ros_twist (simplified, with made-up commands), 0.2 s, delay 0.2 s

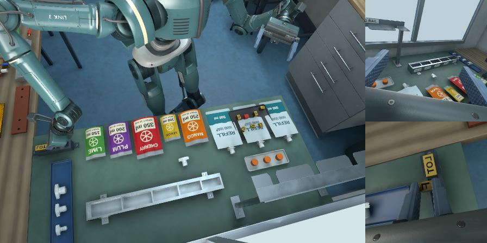R 85 -639 84, -23 -57 -79, -89 46 -7, 19. L 389 138 342, 42 -90 -7, -90 -43 2, 110. Base. Camera 572 -488 879, -28 33 -90, 65 76 8

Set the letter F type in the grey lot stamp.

right_twist: {linear: {x: -0.023, y: -0.004, z: -0.027}, angular: {x: -0.08, y: -0.12, z: 0.00}}
right_gripper: {position: 0.000}
left_twist: {linear: {x: 0.000, y: 0.000, z: 0.000}, angular: {x: 0.00, y: 0.00, z: 0.00}}
left_gripper: {position: 0.110}
cmd_vel: {linear: {x: 0.000, y: 0.000}, angular: {z: 0.00}}
